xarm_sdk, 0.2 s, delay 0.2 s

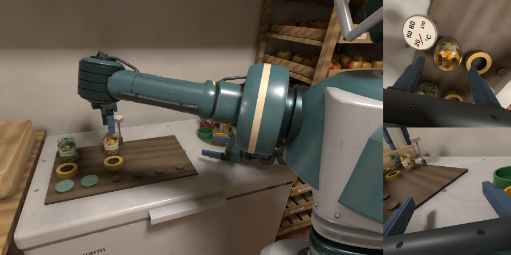R 340 363 47, 11 99 -10, 99 -11 0, 108. L 207 712 120, 0 0 -100, -64 -76 0, 69. Base. Camera -413 219 506, 85 25 -45, 31 -95 5
right.set_servo_cartesian([339.9, 363.1, 46.8, 179.7, -84.1, 84.2])
right.set_gripper_position(837)
left.set_servo_cartesian([206.5, 711.6, 120.3, -179.9, -0.2, -40.1])
left.set_gripper_position(535)
base.move(0.0, 0.0, 0.0)

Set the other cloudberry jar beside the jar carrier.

right.set_servo_cartesian([339.8, 362.8, 46.8, 179.4, -84.1, 84.6])
left.set_servo_cartesian([206.9, 710.5, 112.5, -179.9, -0.2, -40.2])
base.move(-0.2, 0.0, 0.0)
